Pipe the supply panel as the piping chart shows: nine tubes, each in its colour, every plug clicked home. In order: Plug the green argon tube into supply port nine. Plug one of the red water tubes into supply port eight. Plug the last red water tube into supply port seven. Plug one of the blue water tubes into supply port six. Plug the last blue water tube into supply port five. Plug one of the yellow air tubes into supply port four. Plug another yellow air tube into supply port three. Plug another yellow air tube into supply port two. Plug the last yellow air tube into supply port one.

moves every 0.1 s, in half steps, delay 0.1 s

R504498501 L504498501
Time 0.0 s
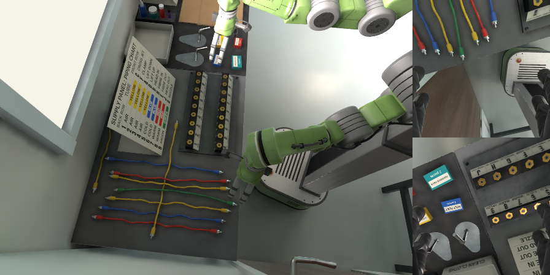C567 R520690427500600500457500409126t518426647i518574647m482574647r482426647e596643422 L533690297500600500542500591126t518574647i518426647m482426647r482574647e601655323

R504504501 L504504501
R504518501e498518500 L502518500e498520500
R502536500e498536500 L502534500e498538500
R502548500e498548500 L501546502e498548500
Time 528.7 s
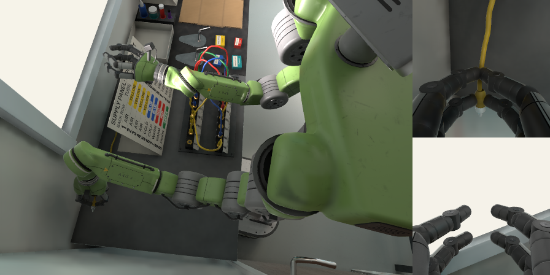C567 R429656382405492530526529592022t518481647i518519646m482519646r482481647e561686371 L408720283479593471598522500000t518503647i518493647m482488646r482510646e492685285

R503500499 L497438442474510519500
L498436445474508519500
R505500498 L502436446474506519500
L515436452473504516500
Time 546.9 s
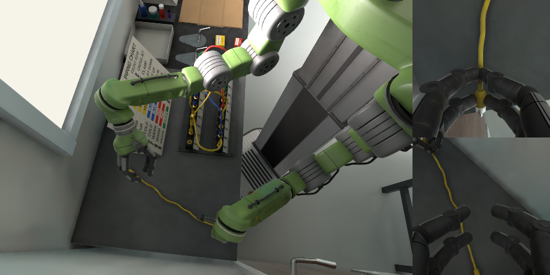C567 R451693300520577439422475442022t518481647i518519646m482519646r482481647e508660373 L516732262496600502533500594000t518502646i518493647m482489646r482510646e583687299

R468560522533486514500
R467560521533486514500
R468562518531486516500
R468562518531486516500
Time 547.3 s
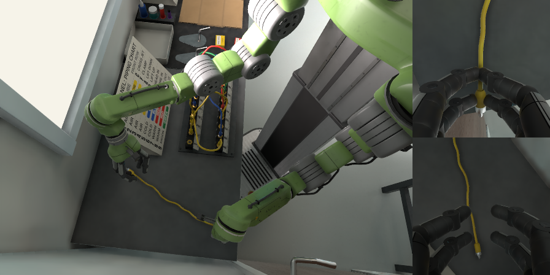C567 R444706305518590461432483429022t518481647i518519646m482519646r482481647e501658367 L516732262496600502533500594000t518502646i518493647m482489646r482510646e583687299

R470566517531486516500
R472564517531486516500
R474562516531486516500
R478550515526488514500
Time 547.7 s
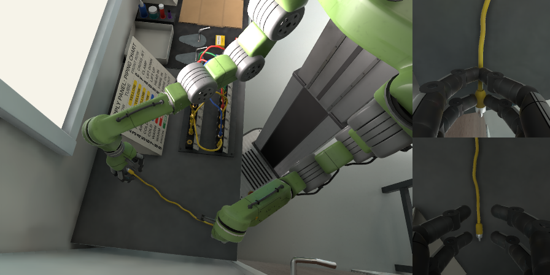C567 R437721310512598484441494419022t518481647i518519646m482519646r482481647e496659361 L516732262496600502533500594000t518502646i518493647m482489646r482510646e583687299

R483536513519492512500
R492520507510496509500
R501506504504498505500
hold
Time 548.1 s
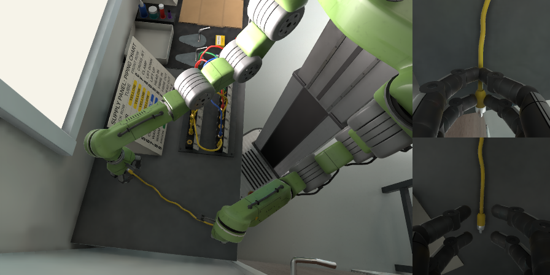C567 R433728312506600497446500416022t518481647i518519646m482519646r482481647e494660357 L516732262496600502533500594000t518502646i518493647m482489646r482510646e583687299

R503498501
hold
R500504500e497490499
R502528499500506500500
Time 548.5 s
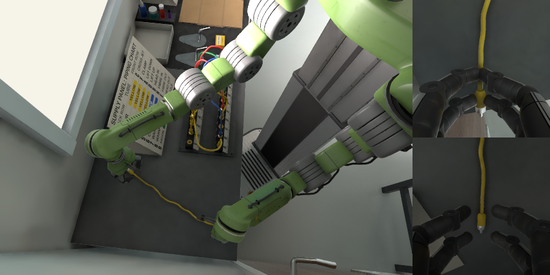C567 R434728312505600497446500416022t518481647i518519646m482519646r482481647e494660357 L516732262496600502533500594000t518502646i518493647m482489646r482510646e583687299

R502552499501510502500
R504558500499508503500
R502544499499504503500
R503530501
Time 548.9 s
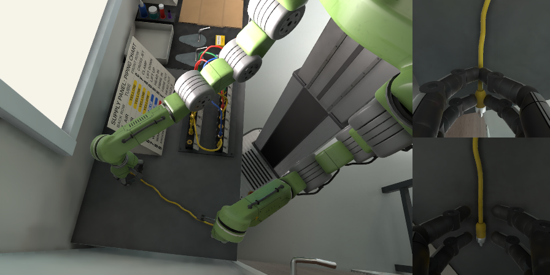C567 R434737311505600497442500419022t518481647i518519646m482519646r482481647e494662356 L516732262496600502533500594000t518502646i518493647m482489646r482510646e584687299

R503518501
R503510501
hold
hold
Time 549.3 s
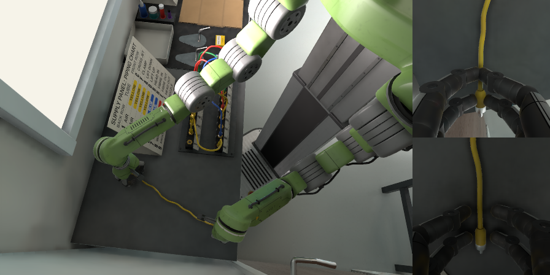C567 R433740311504600497442500419022t518481647i518519646m482519646r482481646e494663356 L517732262496600502533500594000t518502646i518493647m482489646r482510646e584687299

Rt500503500i500498501m500498501r500502501
Rt500505500i500496500m500496500r500504500
Rt500505500i500495500
Rt500505500i500494500m500495500r500505500
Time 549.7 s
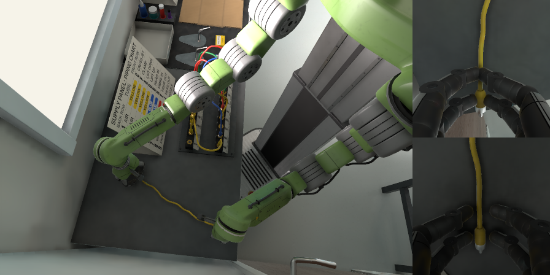C567 R433740311503600497442500419017t518485647i518517647m482517646r482482646e494663356 L516732262496600502533500594000t518502646i518493647m482489646r482510646e583687299

Rt500505500i500495500r500504500
Rt500505500i500495500m500496501r500504501
Rt500505500i500495500m500496501r500504501
Rt500505500i500495500m500495500r500504500
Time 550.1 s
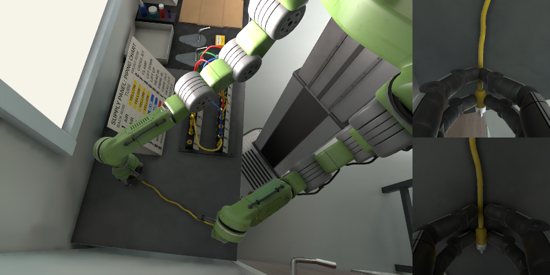C567 R433740311503600497442499419005t518490647i518511647m482513647r482486646e494663356 L516732262496600502533500594000t518502646i518493647m482489646r482510646e583687299

Rt500505500i500495500m500500499r500499500
Rt500506500i500494500r500499500
Rt500507499i500493499m500501500
Rt500503499i500495499
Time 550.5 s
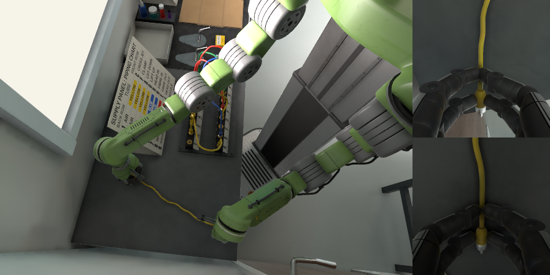C567 R433740311503600497442499419000t518493648i518509648m482514646r482486646e494663356 L516732262496600502533500594000t518502646i518493647m482489646r482510646e583687299

Rt500517491i500477488m500481492r500519492
Rt500529481i500461473m500463478r500536478
Rt500537472i500451458m500454465r500546465
hold
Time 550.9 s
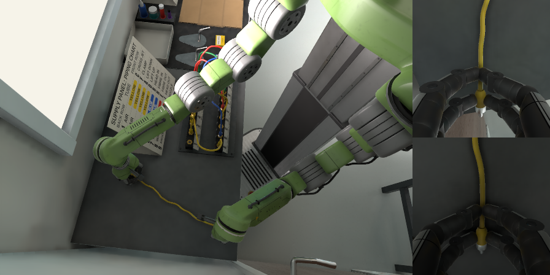C567 R433740311504600497442499419000t519494648i518508648m482511646r482489646e494663356 L516732262496600502533500594000t518502646i518493647m482489646r482510646e583687299

hold
Rr500544467
R503502503
R503496503
R503486503
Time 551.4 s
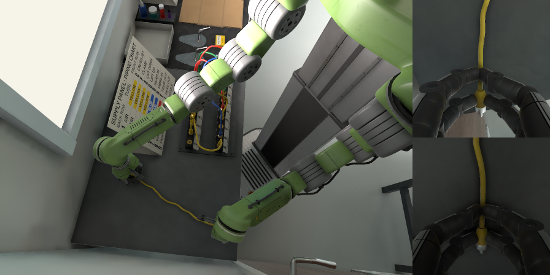C567 R433740311504600497442500419000t519495647i518508647m482511646r482489645e494663356 L516732262496600502533500594000t518502646i518493647m482489646r482510646e583687299

R503472503
R503462501
R503460503
R503468501
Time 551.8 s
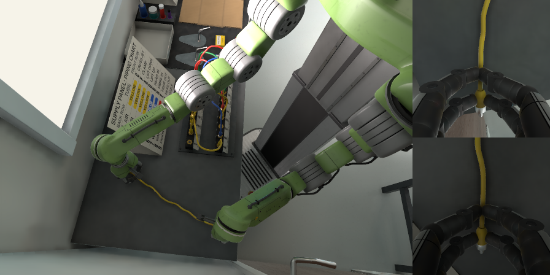C567 R433735311504600497442500419000t519495647i518508647m482511646r482489645e494662357 L516732262496600502533500594000t518502646i518493647m482489646r482510646e584687299

R503484501
hold
hold
hold
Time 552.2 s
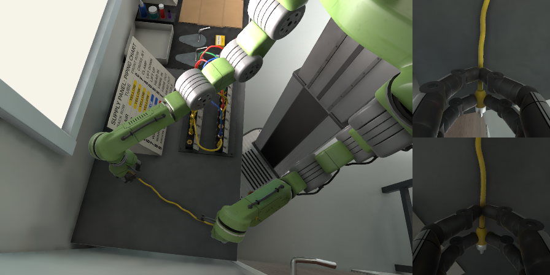C567 R433732311504600497442500419000t519495647i518508647m482511646r482489645e495661357 L516732262496600502533500594000t518502646i518493647m482489646r482510646e584687299

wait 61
Rt500536473
hold
hold
hold
hold
hold
hold
hold
hold
hold
hold
hold
hold
hold
hold
hold
hold
hold
hold
hold
hold
hold
hold
hold
hold
hold
hold
hold
hold
hold
hold
hold
hold
hold
hold
hold
hold
R509478495493506498500 L497488503500496511500
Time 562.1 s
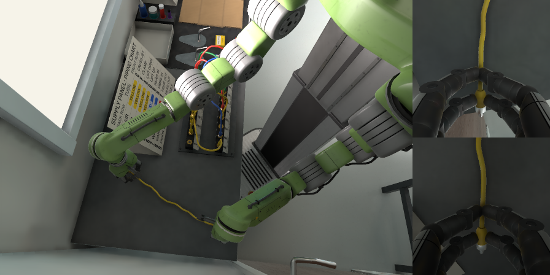C567 R434732311504600497442500419000t518495647i518508647m482511645r482489645e495660357 L516732262496600502533500594000t518502646i518493647m482489646r482510646e584687299

R517456487487512499500 L493478505498494524500
R520440486480518499500 L492468507498492535500
R523434487480520497500 L492462507499490537500
R520434491479518495500t500532475 L486460509499490539500
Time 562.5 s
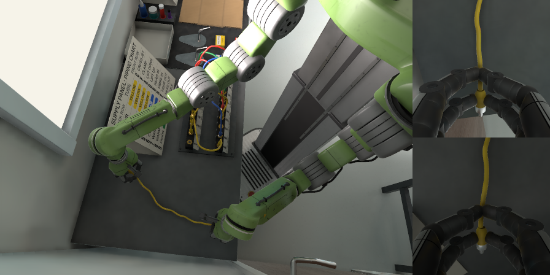C567 R436725309504599488436494424000t519498646i518507647m482511645r482489645e498660359 L514728263482598500529505596000t518502646i518493647m482489646r482510646e589688302

R515438494476518494500t500531477 L481462507499490539500
R511442500476520492500 L477464506499490539500
R510442503476520492500 L473464508499488539500
R513446506476518492500 L469464509500488540500
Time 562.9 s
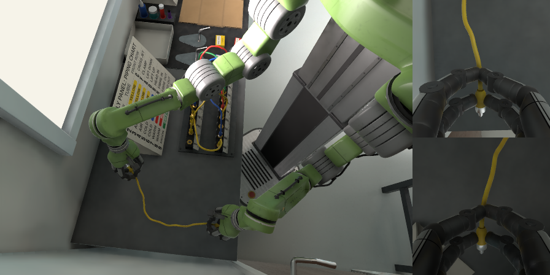C567 R439711307505596471425485436000t519500645i518509648m482511645r482489645e502659365 L510720264456590497519512597000t518502646i518493647m482489646r482510646e597691307

R515450505473518491500 L467466510502490540500
R518454502473520491500t500530477 L465466509504490539500
R519456499473520491500i500451457 L462468506504490539500
R526458495473518491500 L460470502504490539500
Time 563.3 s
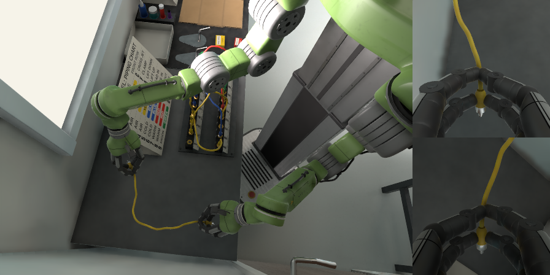C567 R442701307505588453416478451000t519500645i518509648m482511645r482489645e506658371 L502712265433574494507515599000t518502646i518493647m482489646r482510646e603693311

R531460493471518491500 L461472499506490540500
R540462487469520492500 L462472495508490540500
R549466482469522492500 L464472494510490539500
R557468475468522495500 L465476492512492538500
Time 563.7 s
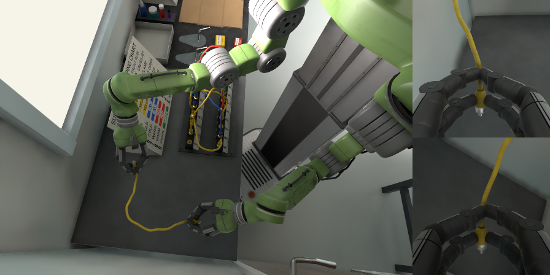C567 R448692305502577436408475468000t519500645i518509648m482511645r482489645e515661377 L492706265416553491496511599000t518502646i518493647m482489646r482510646e606695313

R564472472466522495500 L467480491511494536500
R571474467464520496500 L472482487512494534500
R577476465464520496500 L474484488512494532500
R581480464464518496500 L476486487512494527500
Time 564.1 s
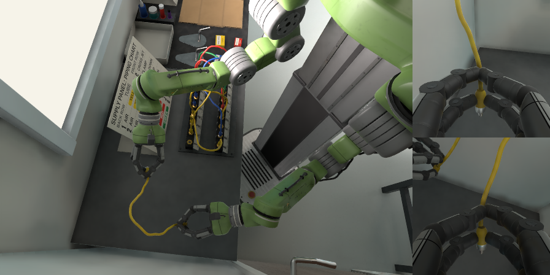C567 R460685299492560420404474490000t519500645i518509648m482511645r482489645e531667384 L485701263405531490490501599000t518502646i518493647m482489646r482510646e606697313

R582482463464516496500 L479488489512496526500
R584488461463514497500 L481490490511500524500
R584492461461512497500 L481492490510500522500
R585492460460508496500 L483494494509502520500
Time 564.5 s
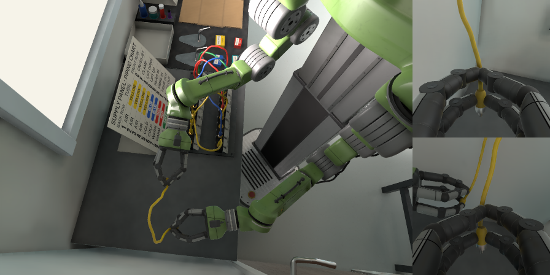C567 R477681291483538409403476509000t519500645i518509648m482511645r482489645e548672393 L480698260401513489488490599000t518502646i518493647m482489646r482510646e604699312

R589490463459506494500i500451458 L482494498509504518500
R595490469459504494500 L481492501506506517500
R601488478459500494500 L479490508504510518500
R604488487462492490500 L482482521501516519500
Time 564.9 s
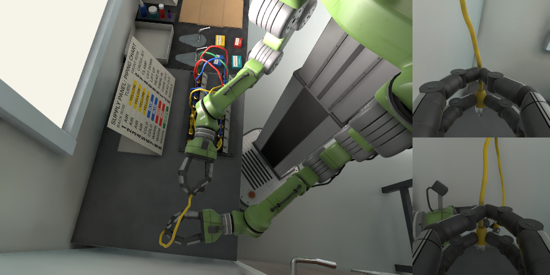C567 R495677283478513403403485520000t519500644i518509648m482511645r482489645e557677403 L476696259400501492492482598000t518502646i518493647m482489646r482510646e600701309

R600488493465486487500 L487472535498520518500
R582484491474482488500 L492466535497522514500
R559480487484482491500 L495470527495522510500
R532486488 L499482515496514506500
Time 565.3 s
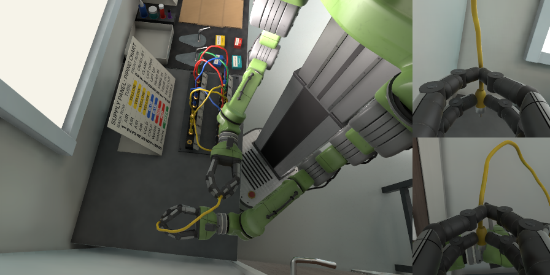C567 R514674281485492402401498515000t519501644i518509648m482511645r482489645e558684412 L472691265401488505507483598000t518502646i518493647m482489646r482510646e597702307

hold
R504500500
hold
R503500501500498500500
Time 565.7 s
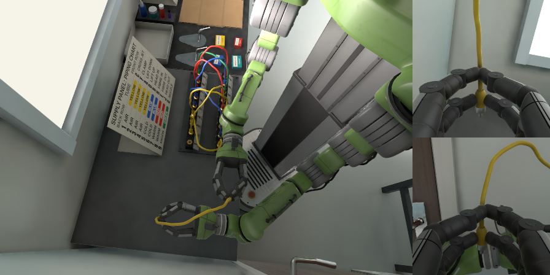C567 R518672280489489401401500511000t519501644i518509648m482511645r482489645e557685412 L472689267402486511513485598000t518502646i518493647m482489646r482510646e595702306

R503500501
hold
B500500499
B500501496
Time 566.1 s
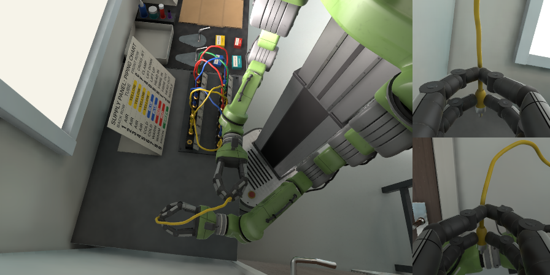C567 R518672280490489401400500510000t519501644i518509648m482511645r482489645e557685411 L472689267402486511513485598000t518502646i518493647m482489646r482510646e595702306

B500502493
B499503491
B499504489
R503498501 B499505487
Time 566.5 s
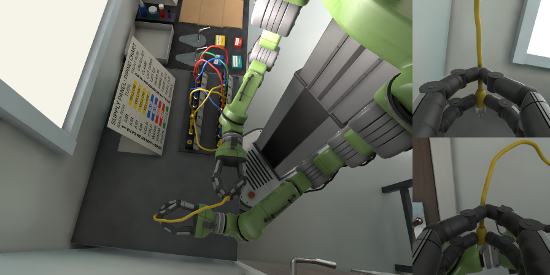C567 R517672281488489401401500512000t519501644i518509648m482511645r482489645e558685411 L471689269402486513515485598000t518502646i518493647m482489646r482510646e595702305

B499506485
B499506483
B499506482
B499506483
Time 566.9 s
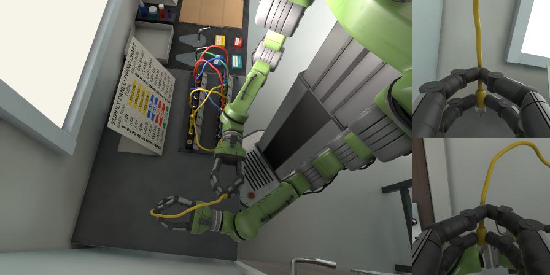C567 R515672282484489402401500516000t519501644i518509648m482511645r482489645e562685411 L468689272403486518520485597000t518502646i518493647m482489646r482510646e594702303

B499506483
B499505483
B499505484
B499505486
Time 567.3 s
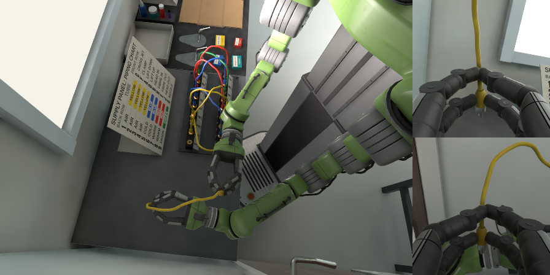C567 R513672284479489403402500521000t519501644i518509648m482511645r482489645e566685411 L466689277404486523525485596000t518502646i518493647m482489646r482510646e593702301

B499504489
B499503491
B500502493
B500502495
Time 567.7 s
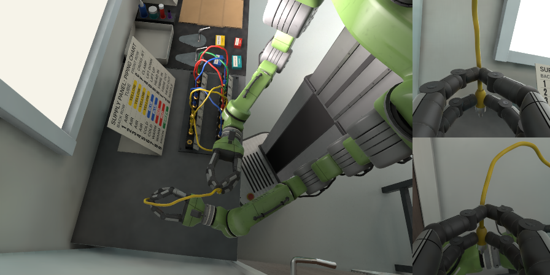C567 R512672286476489404403500524000t519501644i518509648m482511645r482489645e569685410 L464689280404486526528485595000t518502646i518493647m482489646r482510646e592702300

B500501497
B499502493
B499506483
B498510470
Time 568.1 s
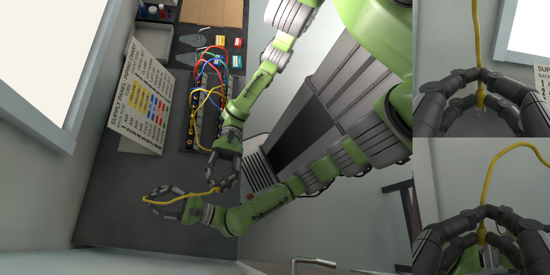C567 R511672287474489404404500526000t519501644i518509648m482511645r482489645e570685410 L463689281405486528529485594000t518502646i518493647m482489646r482510646e591702300

Rm500456466 B498514459
B497518448
B497522439
B496524432
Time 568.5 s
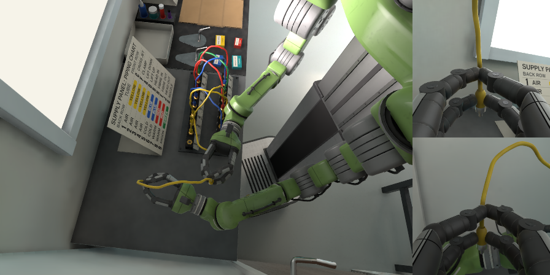C567 R506672293462489408408500538000t519501644i518509648m482511645r482489645e579685408 L458689294409486540541485590000t518502646i518493647m482489646r482510646e588702296

B496525426
B496526422
B497528419
B497528419
